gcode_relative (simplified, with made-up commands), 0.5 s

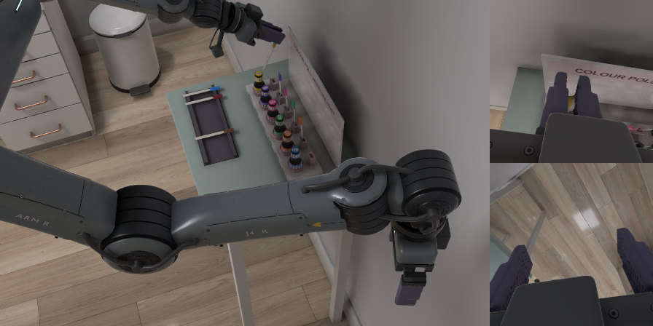R 640 -178 356, 0 0 -100, 0 -100 0, 94. L 424 529 199, 74 28 -61, 35 -94 -1, 12. Base. Camera 492 -605 1162, -10 60 -79, 100 7 -7

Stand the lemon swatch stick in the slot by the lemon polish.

T2 G91 G1 X-13.3 Y-4.7 Z-31.0 A7.0 B-18.6 C-0.5 S9.7
